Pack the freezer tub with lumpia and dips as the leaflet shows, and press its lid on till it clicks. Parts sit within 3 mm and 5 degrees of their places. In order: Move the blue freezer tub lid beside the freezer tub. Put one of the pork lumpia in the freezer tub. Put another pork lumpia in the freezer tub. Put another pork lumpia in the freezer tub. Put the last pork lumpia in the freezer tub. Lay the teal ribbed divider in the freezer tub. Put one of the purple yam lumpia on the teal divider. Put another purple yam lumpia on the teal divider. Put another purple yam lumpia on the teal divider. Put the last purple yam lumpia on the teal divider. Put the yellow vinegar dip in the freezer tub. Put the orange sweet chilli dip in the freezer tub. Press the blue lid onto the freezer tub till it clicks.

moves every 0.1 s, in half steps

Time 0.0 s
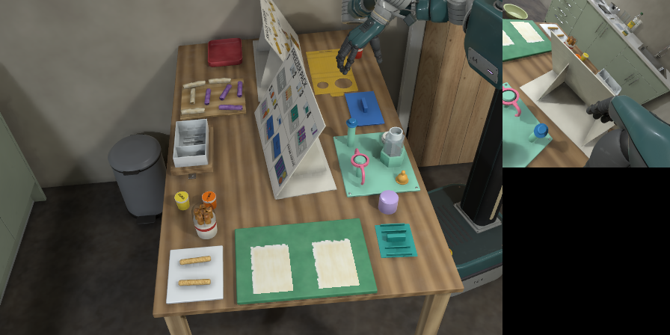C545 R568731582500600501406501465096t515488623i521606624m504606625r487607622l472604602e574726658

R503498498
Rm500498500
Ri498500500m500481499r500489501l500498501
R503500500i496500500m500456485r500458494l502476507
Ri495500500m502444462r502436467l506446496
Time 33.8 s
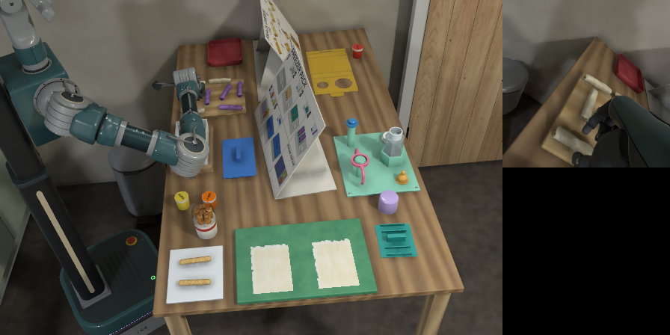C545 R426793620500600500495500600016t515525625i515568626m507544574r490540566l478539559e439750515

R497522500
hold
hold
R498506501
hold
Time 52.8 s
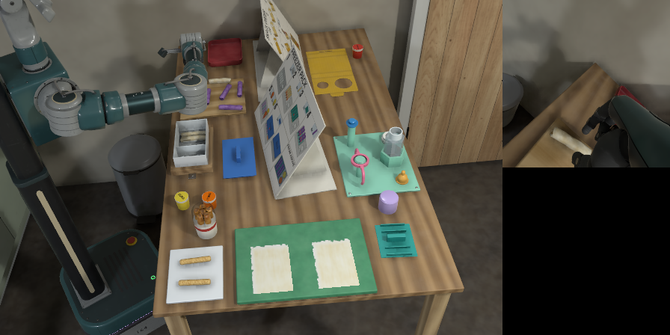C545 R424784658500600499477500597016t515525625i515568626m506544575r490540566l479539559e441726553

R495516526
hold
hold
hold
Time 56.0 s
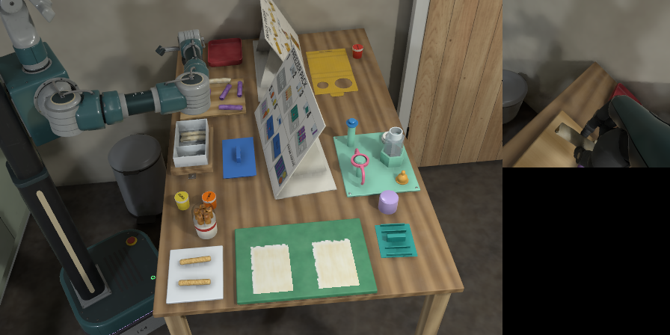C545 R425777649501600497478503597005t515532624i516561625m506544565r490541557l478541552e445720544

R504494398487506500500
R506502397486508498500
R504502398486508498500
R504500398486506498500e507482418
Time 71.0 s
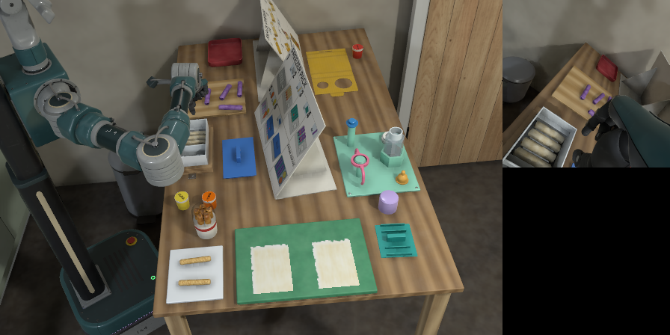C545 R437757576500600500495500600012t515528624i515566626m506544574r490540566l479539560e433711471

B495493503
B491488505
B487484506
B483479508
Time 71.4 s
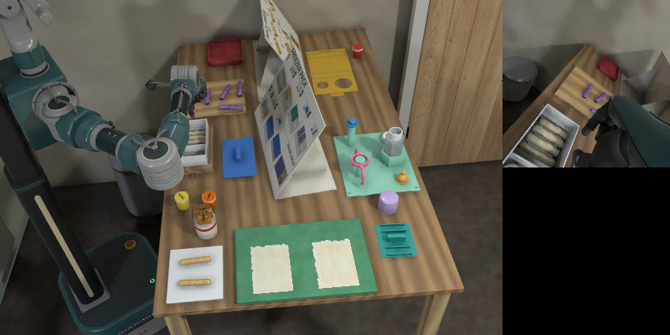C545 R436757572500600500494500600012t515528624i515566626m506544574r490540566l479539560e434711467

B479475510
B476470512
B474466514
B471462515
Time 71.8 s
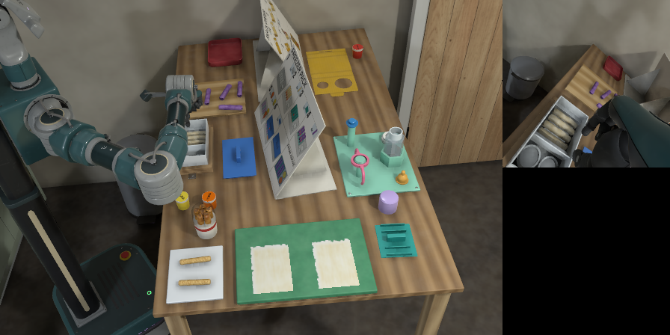C545 R433757560500600500491500600012t515528624i515566626m506544574r490540566l479539560e435711455

B468459516
B466456518
B464454519
B462451520
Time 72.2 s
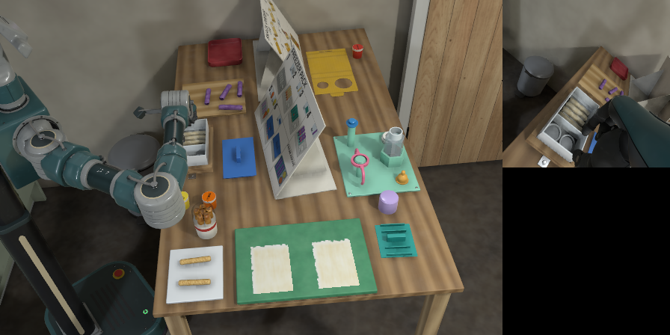C545 R431757542500600500485500599012t515528624i515566626m506544574r490540566l479539560e438711437

B460449521
B459447522
B458445522
B457444522
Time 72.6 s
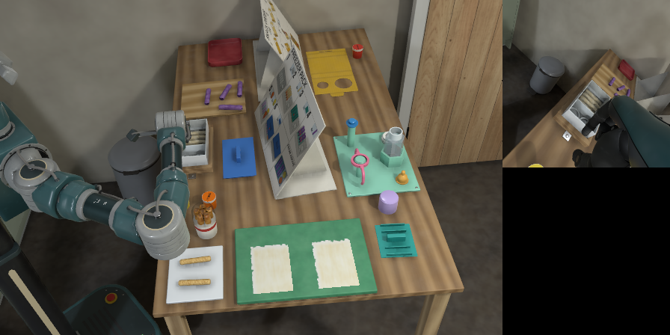C545 R429757520500600500479500598012t515528624i515566626m506544574r490540566l479539560e442711416

B457444522
B457444522
B458445522
B458446522
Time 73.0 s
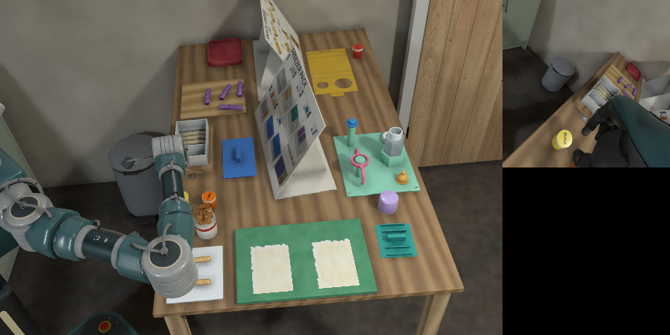C545 R428757497500600500473500596012t515528624i515566626m506544574r490540566l479539560e449711394

B459447522
B460448521
B462451520
B464453519
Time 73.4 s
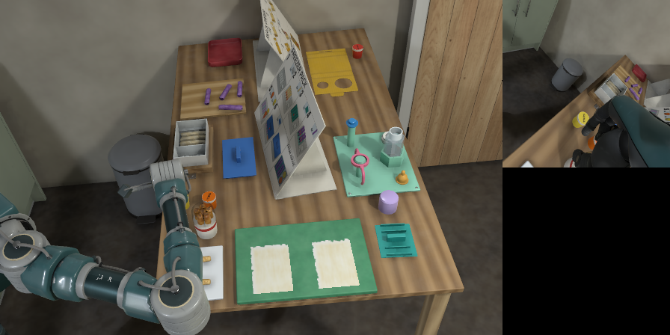C545 R429757475500600500467500594012t515528624i515566626m506544574r490540566l479539560e456711374

B466456518
B468459516
B471463515
B474467513
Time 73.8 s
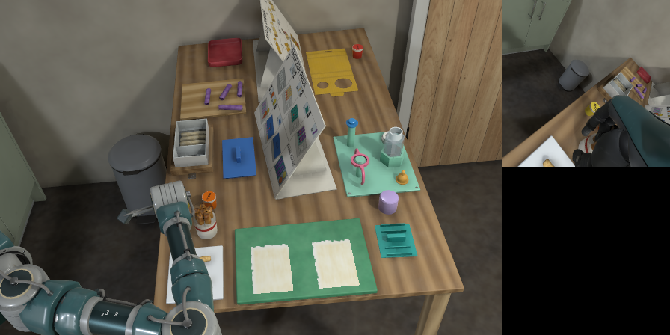C545 R431757457500600500462500592012t515528624i515566626m506544574r490540566l479539560e463711358

B477471512
B480475510
B483479509
B487483507
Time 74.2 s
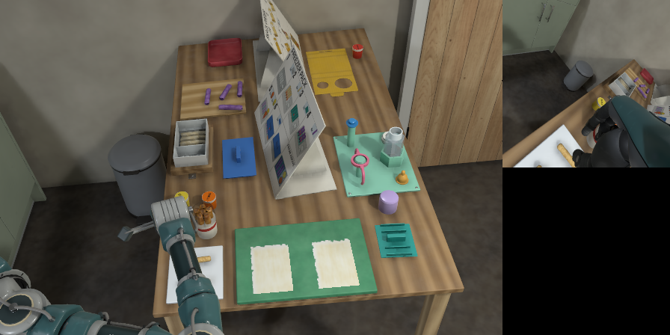C545 R432757448500600500459500591012t515528624i515566626m506544574r490540566l479539560e468711348

B491488505
B495493502
B498497501
B500496502
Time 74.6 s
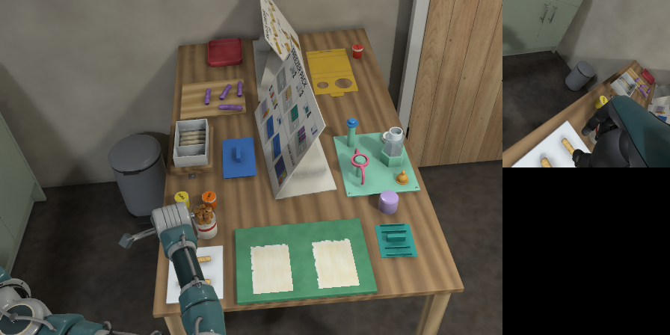C545 R433757443500600500458500591012t515528624i515566626m506544574r490540566l479539560e470711345

B501491505
B502484507
B503478510
B503472512
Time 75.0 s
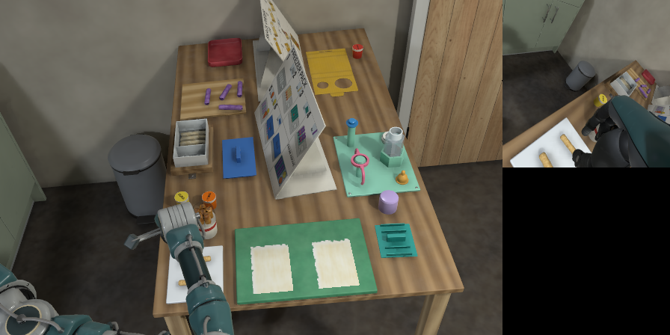C545 R437757442500600500456500590012t515528624i515566626m506544574r490540566l479539560e475711344

B504467515
B504463517
B505459519
B506455521
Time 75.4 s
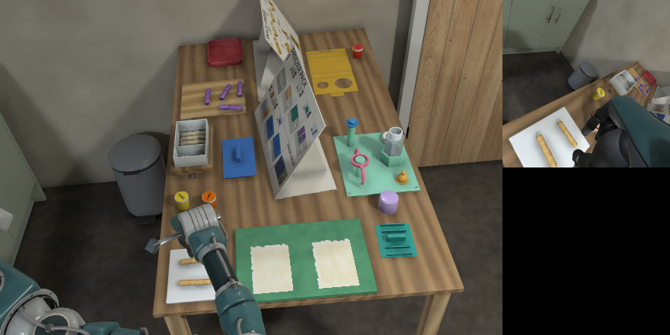C545 R448757439500600500452500588012t515528624i515566626m506544574r490540566l479539560e490711343

B507452522
B507450523
B507449523
B507448524
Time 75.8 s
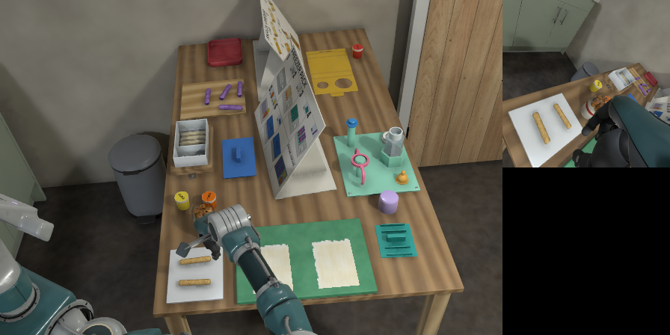C545 R460757437500600500447500585012t515528624i515566626m506544574r490540566l479539560e511711344

B507447524
B507448524
B506449524
B506451523
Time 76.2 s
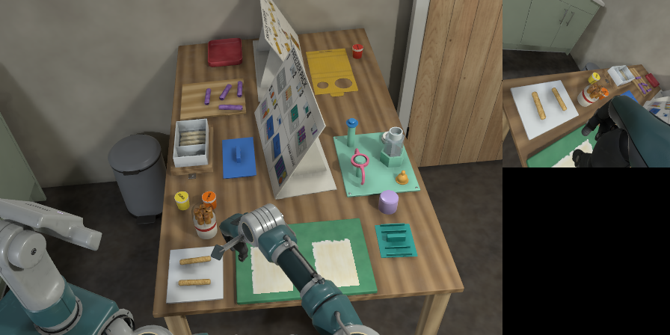C545 R476757435500600500441500581012t515528624i515566626m506544574r490540566l479539560e533711346

B506453522
B506456520
B505460518
B505465516
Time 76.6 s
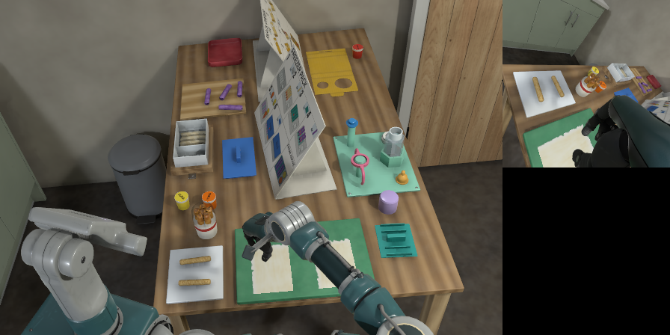C545 R491757434500600500435500576012t515528624i515566626m506544574r490540566l479539560e552711349

B504470514
B503475512
B502480509
B502486506
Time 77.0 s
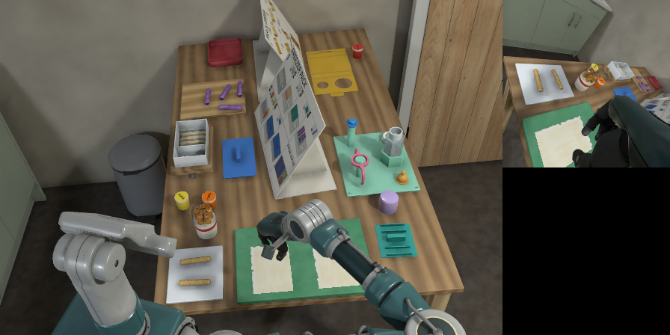C545 R498757434500600500433500574012t515528624i515566626m506544574r490540566l479539560e563711351

B501492504
hold
hold
hold
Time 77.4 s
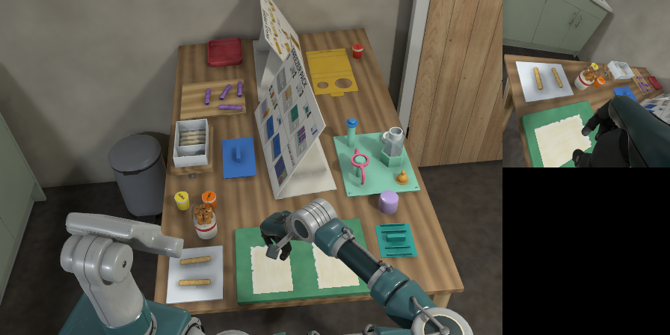C545 R500757434500600500432500573012t515528624i515566626m506544574r490540566l479539560e565711352

hold
hold
R519504508500506500500
R542510518500514500500
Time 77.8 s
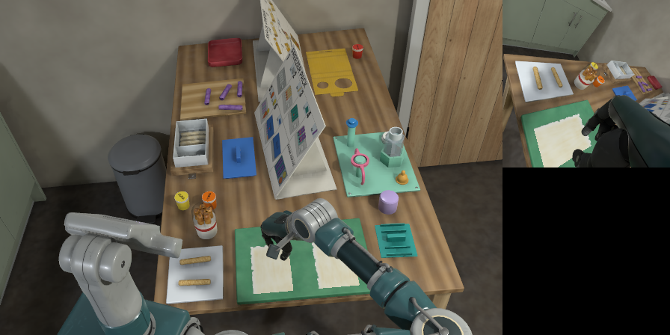C545 R501758435500600500433500575012t515528624i515566626m506544574r490540566l479539560e565711351

R566516530500522500500
R584522536500526500500
R594524539500530500500
R595524540502530499500
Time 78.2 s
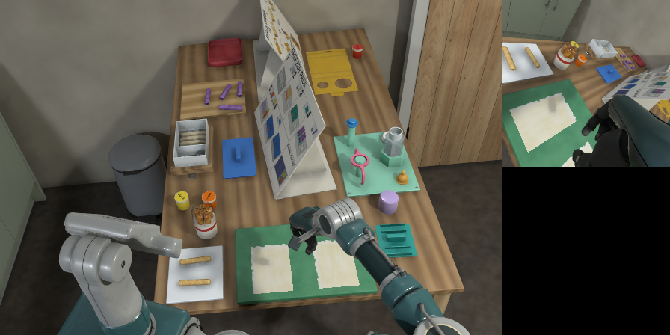C545 R519762442500600499448500586012t515528624i515566626m506544574r490540566l479539560e565713348

R593522542502530499500
R593522542502530499500
R595522540500530500500
R595524540500530500500e499502518
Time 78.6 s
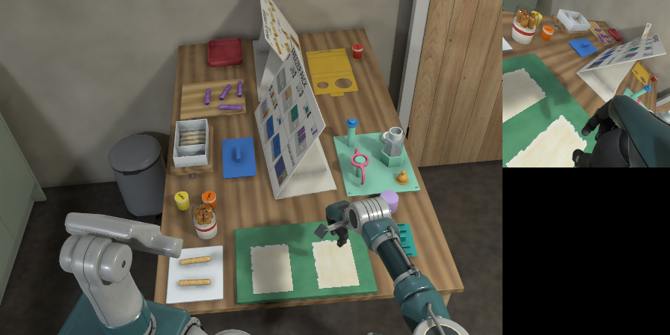C545 R540768451499600500468500595012t515528624i515566626m506544574r490540566l479539560e565714349

R593524542502530499500e498500524
R593524542502530499500
R592528540502528499500
R589534540500524497500
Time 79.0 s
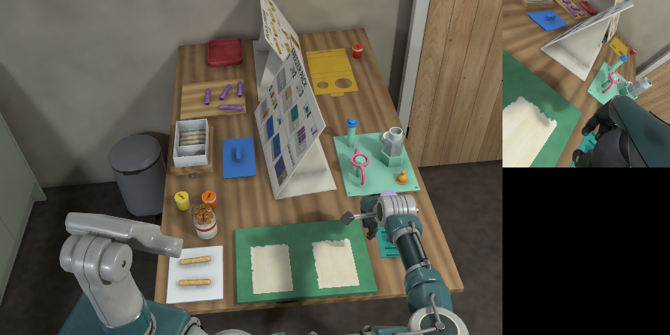C545 R558773459499600500487500599012t515528624i515566626m506544574r490540566l479539560e564715355

R584544536500518497500
R577550534502514499500
R558548526502508499500
R536536517
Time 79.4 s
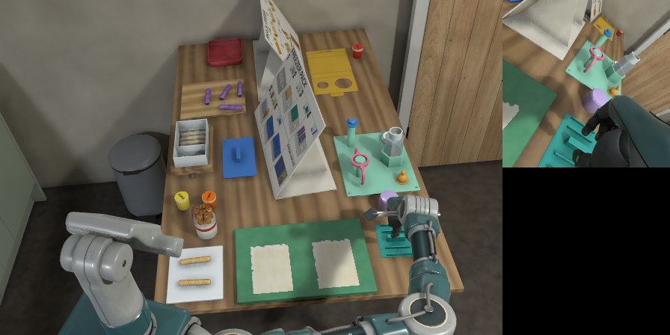C545 R577784467499600499500501600012t515528624i515566626m506544574r490540566l479539560e562720364

R516518508
hold
hold
hold
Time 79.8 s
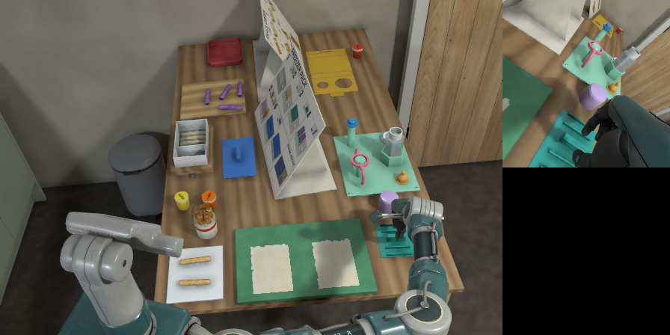C545 R580786468500600500500500600012t515528624i515566626m506544574r490540566l479539560e562721366

hold
hold
R496498501
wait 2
R496496498
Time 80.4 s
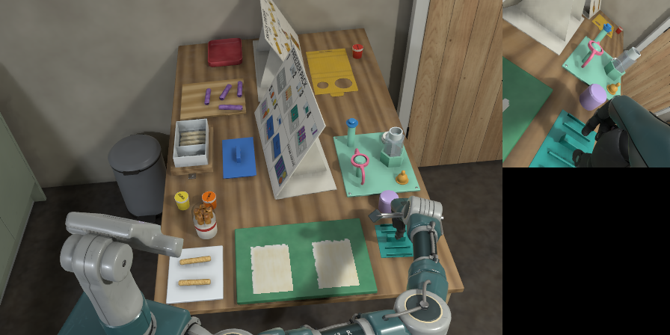C545 R580786469500600500500500600012t515528624i515566626m506544574r490540566l479539560e562721366

hold
hold
R502518506
R506536511t499503500i500495500e491514527
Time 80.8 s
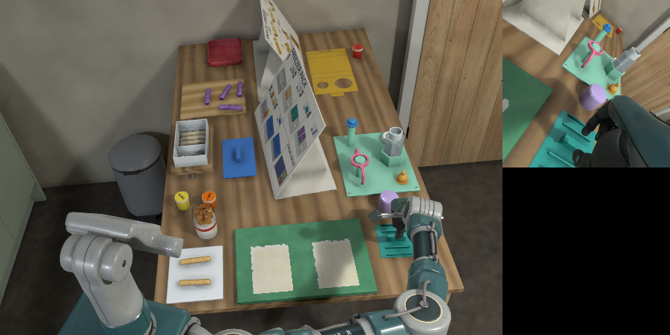C545 R580787469500600500500500600012t515528624i515566626m506544574r490540566l479539560e561722367

R503546508t500505500i501493500
R500538503i501493500
R499524498t500504500i501493499
Rt500504500i501493500
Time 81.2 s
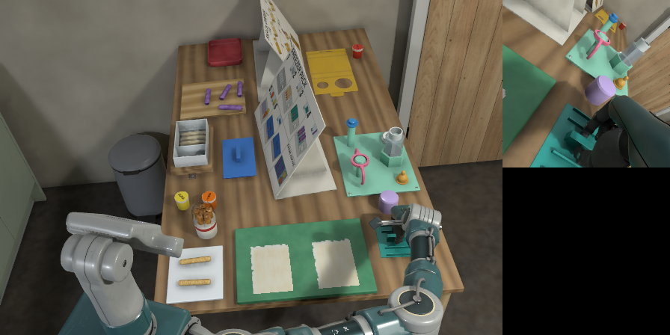C545 R581796471500600500500500600003t515533624i516558626m506544574r490540566l479539560e560725371

R496498498t500502500i500496500
Rt500504499i500495498
Rt501509497i502490496m500500497r500500497l500500498
Rt501513495i502487494
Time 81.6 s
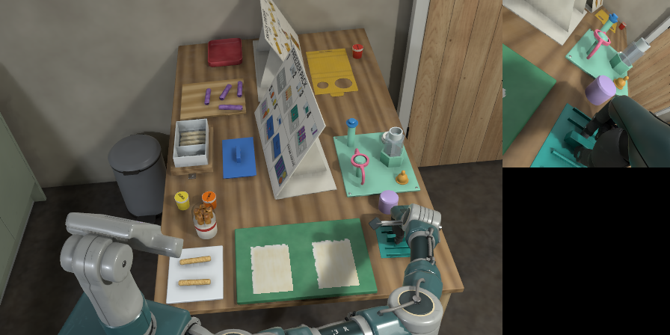C545 R581796471500600500500500600002t515533625i516556626m506544574r490540566l479539560e560725370

Ri502488495m500500497r500500497l501500497
Rt501514496i502486495m500500497r500500497l501501497
Rm500500497r500500497
Rm500500497r500500497l500500498
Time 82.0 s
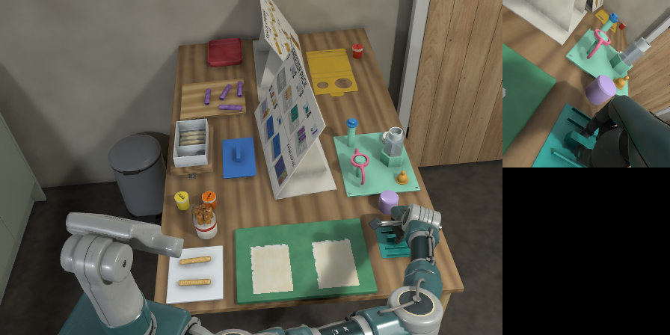C545 R581796470500600500500500600001t515534624i516556626m506544569r490540562l479540556e560725370

R497494500m500500497r500500497l500500498
R497474500
R493450498m500500497r500501497l500501498
R481424492500496500500
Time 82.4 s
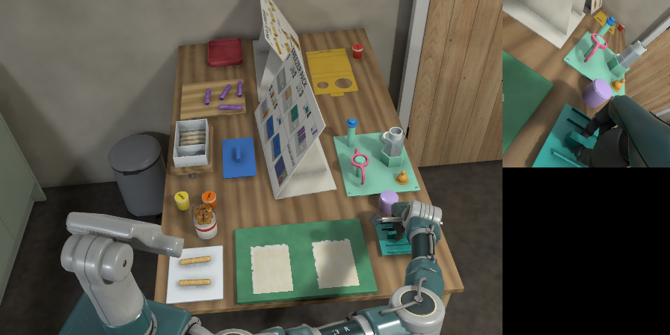C545 R581793471500600500500500600001t515534624i516556626m506544567r490540559l479540554e561723369

R465412484500490500500t502513496m500500497l500501498
R439422474500484500500
R415444465500478500500m500501498r499501499l500501499e511474456
R402464462500474500500
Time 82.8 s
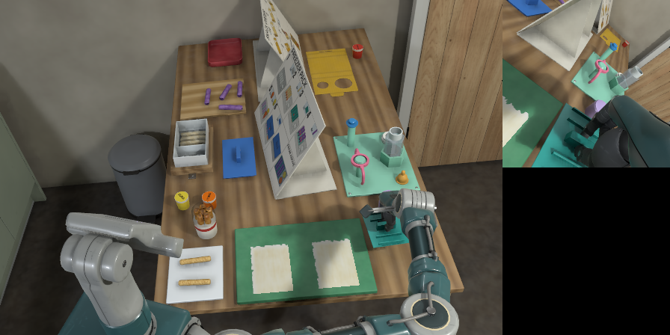C545 R569776466500600500489500599001t515534624i516556626m506545564r490541557l478541552e563717361

R398472460498472501500
R397476459498470501500r500502499
R398474460500472500500
R398474460500472500500
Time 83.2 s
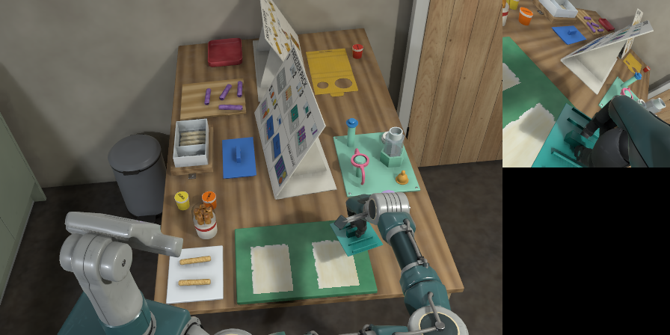C545 R550771459500600500471500596002t515534624i516556626m506545563r490542556l478542551e565715354

R397476459498472501500
R397476459498472501500
R400476459498472501500e502490496
R400476459498472501500
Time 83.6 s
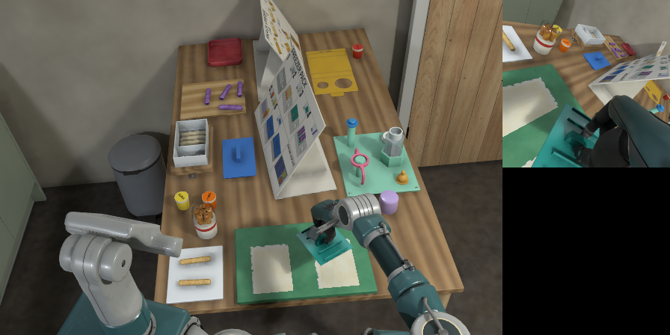C545 R526765449501600500450500587002t515534624i516556626m506545563r490543556l478542551e565714351

R397476459500472500500
R397476459500472500500
R398476460498472501500
R399476462498472501500
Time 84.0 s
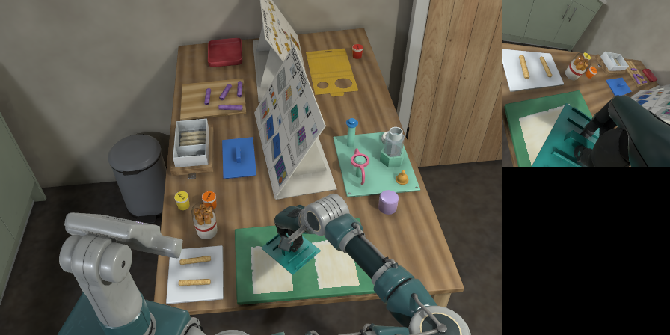C545 R505760440501600500433500575002t515534624i516556626m506545563r490543556l478542551e565713354

R404476461500474503500e495490529
R421480467500478500500e494490525
R443486476500484500500e498494520
R469494486e497500512
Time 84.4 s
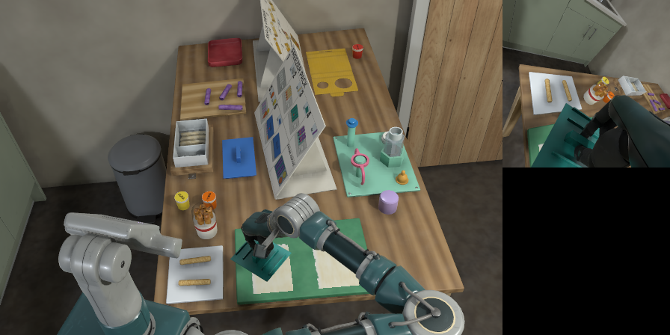C545 R489756434501600500422500563002t515534624i516556626m506545563r490543556l478542551e564711361

Re500500500
hold
hold
hold
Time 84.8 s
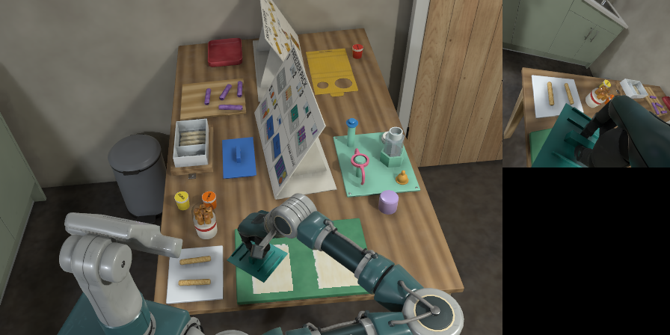C545 R488756434500600500422500562002t515534624i516556626m506545563r490543556l478542551e563711361

B500505498
B499514493
B497525488
B496535483
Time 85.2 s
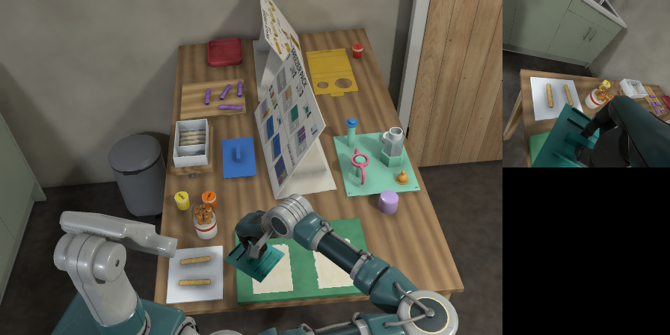C545 R485756434500600500423500564002t515534624i516556626m506545563r490543556l478542551e559711360

B496544479
B496551475
B496557472
B496562469
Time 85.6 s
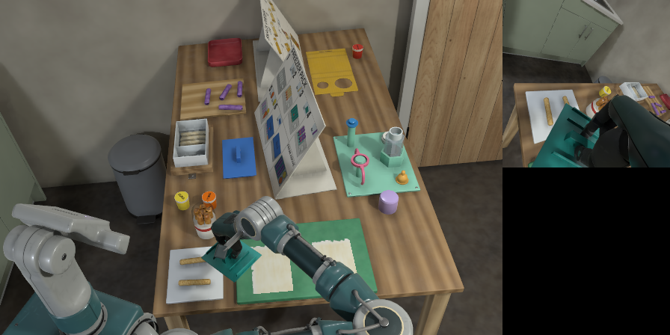C545 R470756435500600500428500569002t515534624i516556626m506545563r490543556l478542551e539711356

B495566467
B495568466
B495569466
B495568466
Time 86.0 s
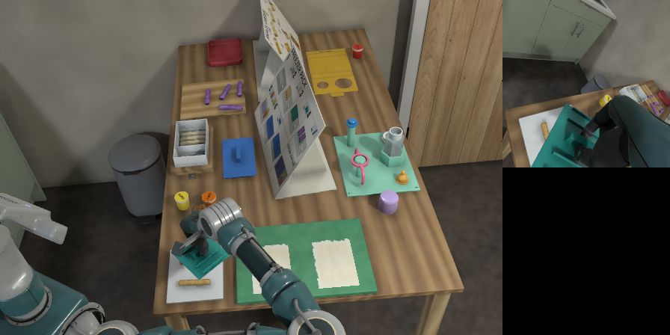C545 R453756437500600500434500575002t515534624i516556626m506545563r490543556l478542551e512711352

B495566467
B496562469
B496557472
B496550475
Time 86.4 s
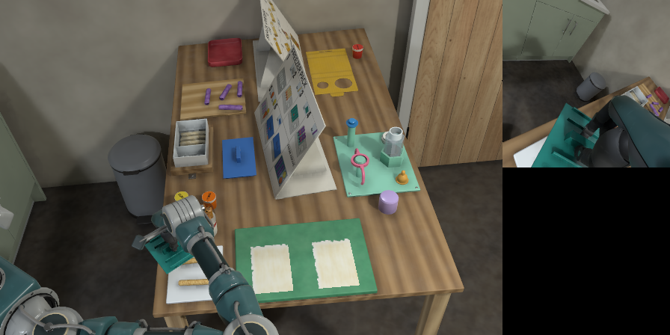C545 R433756443500600500442500582002t515534624i516556626m506545563r490543556l478542551e486711352

B496543479
B497534483
B498524488
B499514492
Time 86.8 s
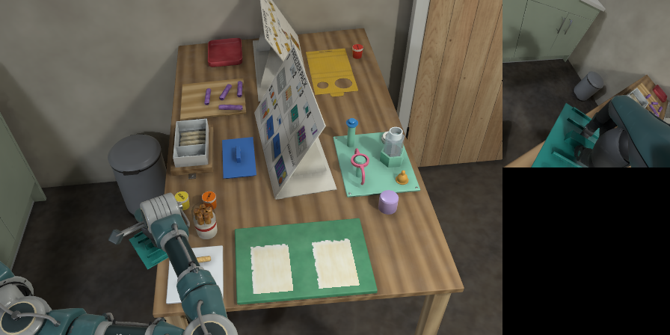C545 R424756446500600500447500585002t515534624i516556626m506545563r490543556l478542551e471711352

hold
B502503498
B505507497
B509514493
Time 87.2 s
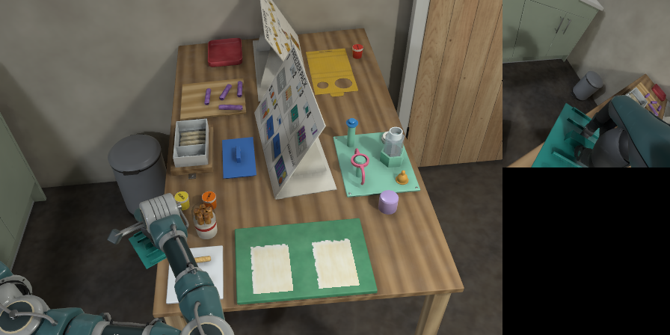C545 R424756447500600500448500585002t515534624i516556626m506545563r490543556l478542551e470711353

B513520491
B517526488
B520530486
B523534484
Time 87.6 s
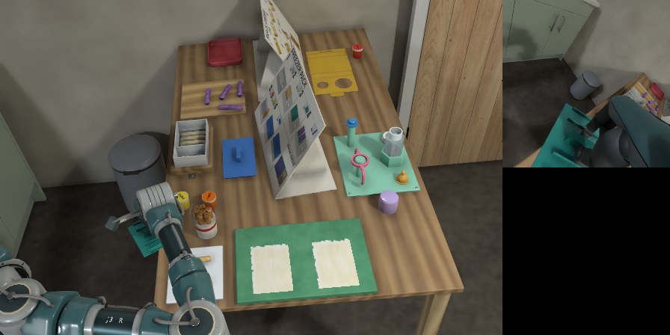C545 R422756455500600500450500587002t515534624i516556626m506545563r490543556l478542551e465711361

Rt503514496i502487495 B526538482
B529542479
B531545477
B534549476
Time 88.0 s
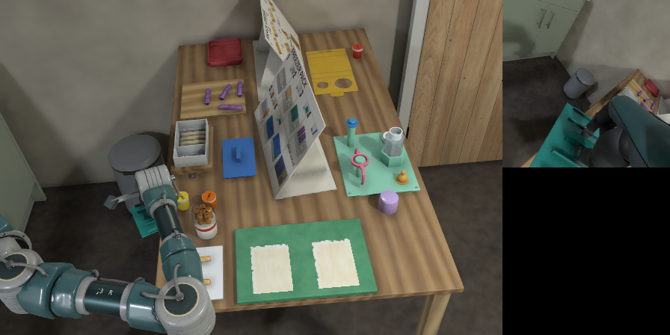C545 R420756469500600500455500589001t516534624i516556626m506545563r490543556l478542551e457711374

B536552475
B538554474
B539556473
B541558471
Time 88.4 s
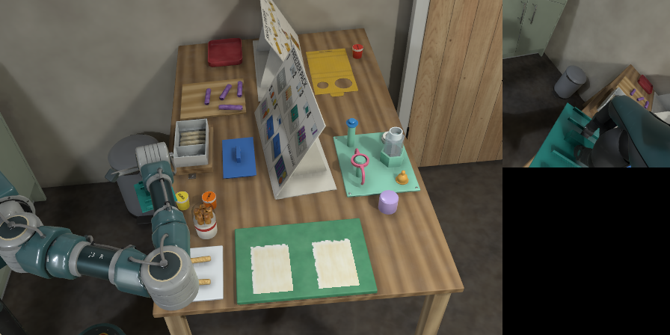C545 R418756492500600500463500593001t516534624i516556626m506545563r490543556l478542551e448711392

B542560470
B543561470
B543561470
B543561470
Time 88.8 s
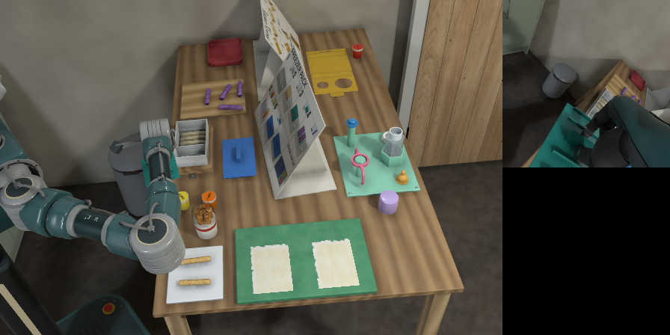C545 R418756516500600500471500596001t516534624i516556626m506545563r490543556l478542551e439711413

B542560470
B541559471
B541558472
B540557473
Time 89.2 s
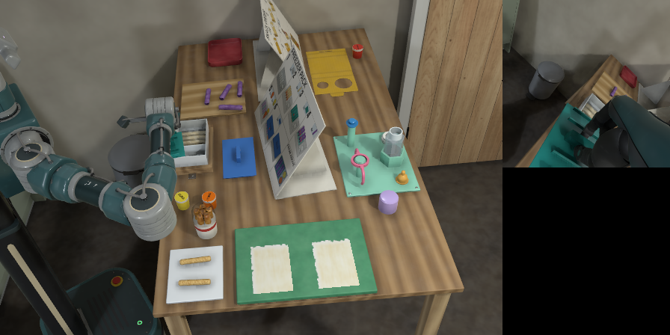C545 R421756535500600500479500598001t516534624i516556626m506545563r490543556l478542551e433711434

B538554473
B535551475
B533548476
B531545478
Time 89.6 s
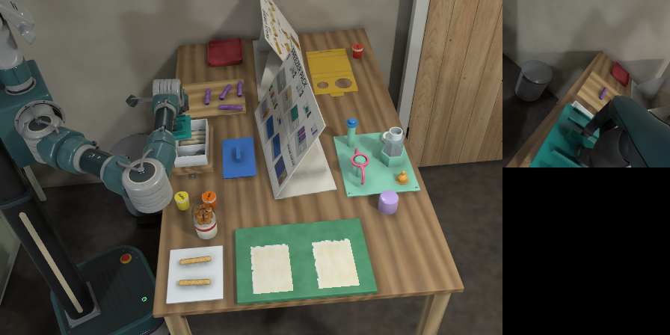C545 R425756558500600500487500599001t516534624i516556626m506545563r490543556l478542551e428711453

B529542480
B526538482
Rt501513495 B523533484
B519528486
